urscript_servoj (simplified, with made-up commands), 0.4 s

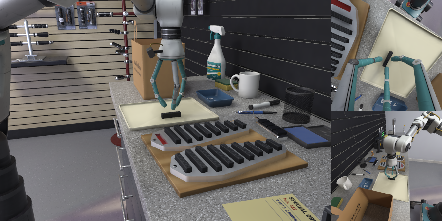R joints 120 21 -109 103 111 -77 -19, 568 -2 51, -1 0 -100, -8 100 0, 30, tips 0 -22 200, 18 11 200, -18 11 200. Torso joints 289. Base. Camera 433 -833 323, 13 94 -33, 99 -14 -1
servoj([2.0995, 0.3680, -1.8973, 1.8001, 1.9449, -1.3443, -0.3354])
rq_move(211)
set_thumb([0.000, -0.022, 0.200])
set_index([0.018, 0.011, 0.200])
set_middle([-0.018, 0.011, 0.200])
set_torso([0.289])
set_base([0.000, 0.000, 0.0000])

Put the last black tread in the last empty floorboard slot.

servoj([2.0733, 0.3547, -1.8988, 1.8022, 1.9129, -1.3283, -0.3758])
set_index([0.019, 0.011, 0.200])
set_base([0.000, 0.000, 0.0001])
